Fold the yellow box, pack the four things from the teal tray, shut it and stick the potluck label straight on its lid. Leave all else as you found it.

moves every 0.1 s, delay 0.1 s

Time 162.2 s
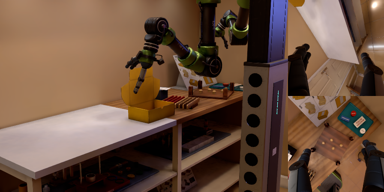C512 R626548914498592539598494519126t500425645i512574647m488574646e639525812 L489556633450576540520556419126t500575645i512426646m488426647e570548665

B512434499
B512435499
B511436500
B511439500
B510443499
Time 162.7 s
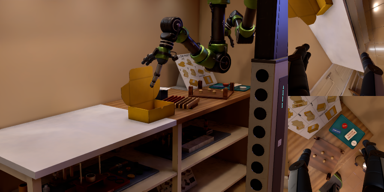C512 R643548945498592539598494519126t500425645i512574647m488574646e656525842 L505555664450577540520556419126t500575645i512426646m488426647e587548696

B509447499
B508452499
B508457500
B507463500
B506469500
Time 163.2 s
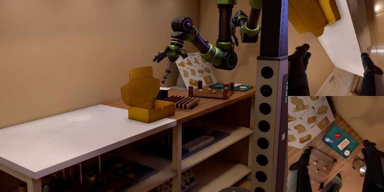C512 R656548968498592539598494518126t500425645i512574647m488574646e669525866 L518555687450576540519556419126t500575645i512426646m488426647e600549720

B504476499
B503483499
B502490500
hold
hold
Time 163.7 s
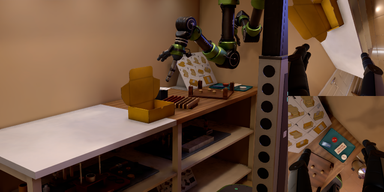C512 R661548977498592539598494518126t500425645i512574647m488574646e675525876 L523555696450576541519556419126t500575645i512426646m488426647e605549730

hold
hold
hold
hold
hold
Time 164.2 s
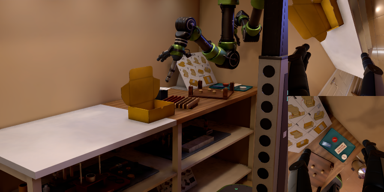C512 R661548976499592539598494518126t500425645i512574647m488574646e675525876 L522556696450576541519556419126t500575645i512426646m488426647e606548730

hold
hold
hold
R500501498 L500502498
R500506499e500506500 L500507499e500507500
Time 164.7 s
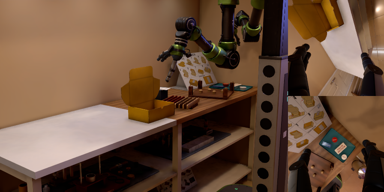C512 R661548976499592539598494518126t500425645i512574647m488574646e675525876 L522556696450576541519556419126t500575645i512426646m488426647e606548730

R501512499e500513500 L501513499e500514500
R501519499e500521501 L501520499e499522499
R500524499e500525500 L500525499e500525500
R500530498e500527499 L500531498e502526502
R500530498e500527498 L500532498e503526502
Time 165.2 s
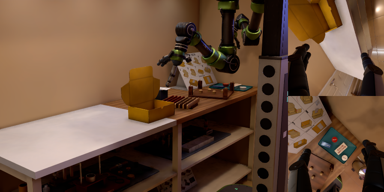C512 R661555976499592539598494518126t500425645i512574647m488574646e675530876 L522563696450576541519556419126t500575645i512426646m488426647e606554731

R500528498e500527499 L500530498e502526501
R500526499e500526500 L500527499e501526500
R500525499e500526500 L500527499e500526500
R500524499e500526500 L500525499e500526500
R500524498e500526500 L500526499e500526500
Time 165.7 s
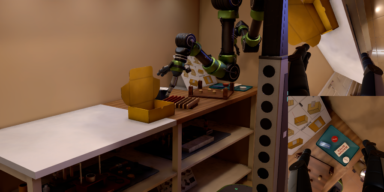C512 R661568976499592539598494518126t500425645i512574647m488574646e675542876 L522575696450576541519556419126t500575645i512426646m488426647e606565731

R500524498e500526500 L500525499e499526500
R501525498e500526500 L501526498e500526500
R501525499e500526500 L501526498e500526500
R501525499e500526500 L501527498e500526500
R500525499e500526500 L500526499e500526500
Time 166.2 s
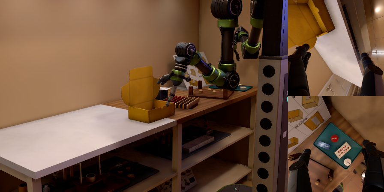C512 R661579976499592539598494518126t500425645i512574647m488574646e675553876 L522586696450576541519556419126t500575645i512426646m488426647e607576731

R500524498e500526500 L500526499e500526500
R500524498e500526500 L500525499e500526500
R500524498e500526500 L500525499e499526499
R500525499e500526501 L500526499e500526500
R500524499e500526501 L500526499e499526500
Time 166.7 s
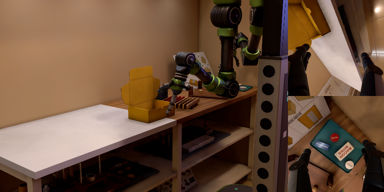C512 R661590976499592539598494518126t500425645i512574647m488574646e675564876 L522597696450576541519556419126t500575645i512426646m488426647e607587731

R500522499e500525501 L500523498e498527499
R500516499e500523502 L500518498e496525497
R500510499e500515502 L500511498e497517498
hold
hold
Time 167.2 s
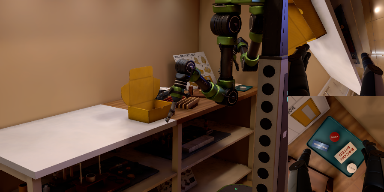C512 R661598976499592539598494518126t500425645i512574647m488574646e675574876 L522605696450576541519556419126t500575645i512426646m488426647e606598730

hold
R500502500t500502500i500498500m500499500 Lt500498500i500501500m500501500
R500505503499499501500t500506503i500495502m500495502 Lt500495502i500504502m500504502
R499509507499498501500t500503500i500497500m500496500 Lt500497500i500504500m500503500
R499512509499497501500t500508500i500492500m500491500 Lt500497501i500503501m500503501
R499514510499497501500t500505501i500498501m500498501 Lt500492503i500506502m500506502
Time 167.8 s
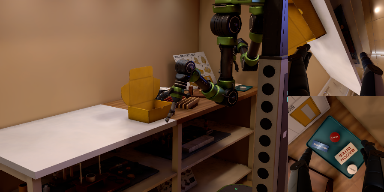C512 R661599977498592539598495519125t500429647i512571648m488571647e675573877 L522605696450576541519556419126t500572646i512429647m488429648e606598730

R499515510498497501500t500512503i500491502m500491502 Lt500497499i500504499m500503499
R499515510498497501500t500503499i500496499m500495499 Li500503499
R499514511498497501500t500507498i500492499m500491499 Lt500497497i500504498m500504498
R499514510499496502500t500504497i500494498m500493498 Lt500498499i500503499
R499514511499496502500t500508499i500491499m500490499 Lt500495500i500504500m500504500
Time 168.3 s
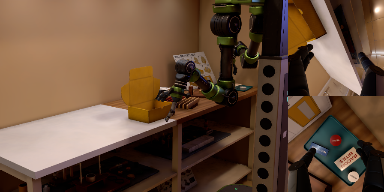C512 R660606982495593536597496524105t500438647i512561648m488560647e676569882 L522605696450576541519556419115t500567646i512435647m488435647e606598730

R499515510499497502500t500511499i500490499m500489499 Lt500494500i500505500m500505500
R499514510498497501500t500512500i500489500m500489500 Li500505500m500505500
R499512508t500505500i500495500m500494500 Lt500495500i500505500m500505500
R499508507499498501500t500505500i500495500m500496500 Lt500496500i500505500m500505500
R499505504t500503500i500498500m500497500 Lt500495501i500504501
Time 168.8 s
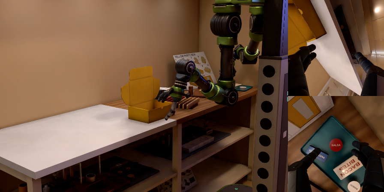C512 R660613987491594533596499529078t500452645i512548647m488546646e676562887 L522605696450576541519556419100t500559645i512442646m488442647e606598730

Rt500510500i500493500m500493500 Lt500489501i500508501m500508501
R500499499t500502500i500498500m500498500 Lt500497500i500502500m500502500
Rt500499500i500498500m500501500 Lt500502500i500499500m500499500
Lt500505499m500498499
Rt500498500m500502500
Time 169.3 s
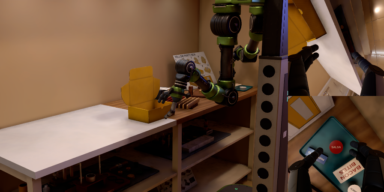C512 R659614988490594533596500529069t500457646i512544647m488542646e677560889 L522606696450576541519556419088t500553646i512447647m488447647e606598730

hold
hold
R500499500
hold
hold
R500499499
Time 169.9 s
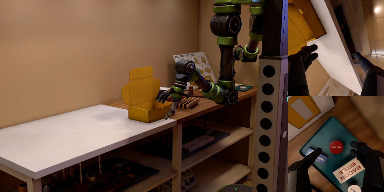C512 R659614989490594532596500529072t500455645i512544647m488544646e676560889 L522606696450576541519556419093t500556645i512445647m488446646e606598730

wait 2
R500506499t500501500i500499500m500499500
R500514499t500503500i500497500m500497500
R500524499t500504500
R500529499i500497500m500497500
R500528499t500503500i500498500m500498500
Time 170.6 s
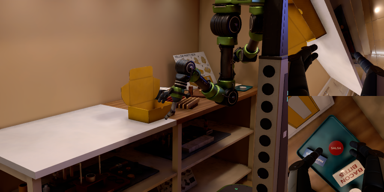C512 R659617989490594532596500529069t500457646i512542647m488543646e676559890 L522606696450576541519556419093t500556645i512445647m488446646e606598730

R500524499t500506500i500495500m500494500
R500518499t500502500i500499500m500498500
R500514498t500499500i500499500
R500508498t500498500
R500505498t500505500i500496500m500496501
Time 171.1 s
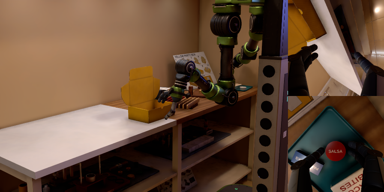C512 R659628989490594533596500529060t500461646i512539647m488538646e677556892 L522606696450576541519556419093t500556645i512445647m488446646e606598730

Rt500505500i500495500m500495501
Rt500505500i500495500
Rt500505500i500495500
Rt500505500i500495500m500495501
Rt500505500i500495500
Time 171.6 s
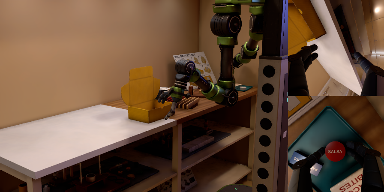C512 R660629989491594533596499529052t500466646i512534647m488536646e676555893 L522606695450576541519556419093t500556645i512445647m488446646e606598730

Rt500505500i500495500
Rt500505500i500495500
Rt500501500i500499500
Rt500502499i500498499m500499500
Rt500506498i500495498m500496500
